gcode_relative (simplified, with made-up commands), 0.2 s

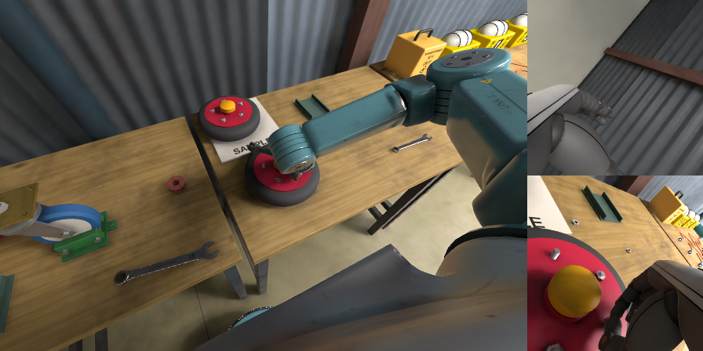R 411 -271 57, 0 1 -100, 44 -90 0, 0, tips 18 39 104, 19 54 106, 6 43 74. L 434 438 631, 100 -9 2, -8 -96 -26, 96, tips 15 12 123, 21 -106 124, 4 -106 125. Base. Head -25 54. Camera 134 -31 533, 53 -25 -81, -42 -91 0

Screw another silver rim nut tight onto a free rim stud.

T1 G91 G1 X-1.0 Y0.2 Z-0.1 A0.0 B-0.1 C-16.4 S3.9
T1 M100 (thumb) -1.8 -10.9 4.3
T1 M100 (index) -2.9 14.9 4.4
T1 M100 (middle) 0.3 0.0 2.2
